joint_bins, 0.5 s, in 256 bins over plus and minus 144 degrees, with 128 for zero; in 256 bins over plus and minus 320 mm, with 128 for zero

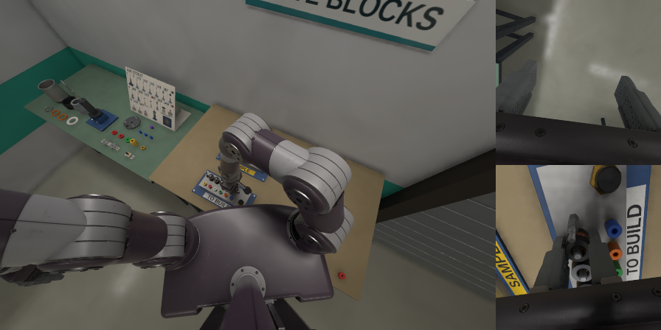R joints -43 29 57 82 0 12 -13, 299 36 65, 0 0 -100, -83 56 0, 27. L joints 91 13 0 130 0 37 -28, 56 484 309, 0 -1 -100, -89 45 -1, 94. Torso joints 857. Base. Camera 4 -3 863, 46 -4 -89, -9 -100 0

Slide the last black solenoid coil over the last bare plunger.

128 128 128 128 128 128 128 110 128 128 128 128 128 128 128 255 128 128 128 128
